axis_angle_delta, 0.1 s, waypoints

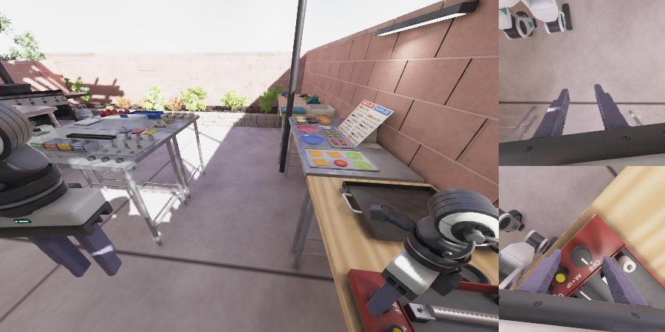R 312 -311 937, 0 0 -100, 45 -89 0, 76. L 331 270 1064, 0 0 -100, 0 100 0, 47. Base. Camera 160 -3 1379, 85 -3 -52, -3 -100 0

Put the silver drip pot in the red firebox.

right position: -0.7 -2.3 1.4; rotation: 0.28 -0.37 0.89 0.2
left position: 0.0 0.0 0.0; rotation: 0.57 -0.70 -0.43 0.2
base: 0.0 0.0 0.0
